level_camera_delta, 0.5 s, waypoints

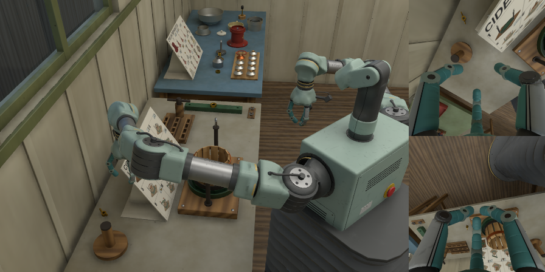R 352 880 1275, 0 100 0, -77 0 -64, 14, tips 0 -15 147, 13 8 147, -14 8 147. L -286 904 1012, -8 100 -2, 51 6 86, 64, tips 0 45 147, 33 -19 147, -33 -19 147. Base. Camera 1926, -1 60 80, 100 2 0

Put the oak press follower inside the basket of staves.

R500500500500500500499t500500500i500500500m500501500 L424593438499539505492t500491500i498500500m502501500 B500500500
